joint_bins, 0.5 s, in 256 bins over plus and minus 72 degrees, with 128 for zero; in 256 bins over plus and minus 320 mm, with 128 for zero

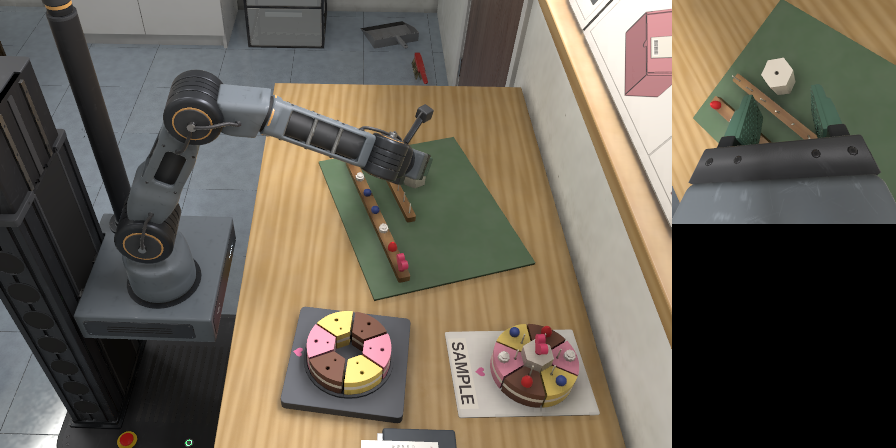R joints -3 19 96 -121 -53 -93, 580 156 122, 34 70 -63, 89 -45 -2, 58. Torso joints 283. Base. Camera 467 -886 1002, -3 70 -72, 100 4 0

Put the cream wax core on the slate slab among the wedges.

117 154 87 110 98 123 159 128 128 128 128
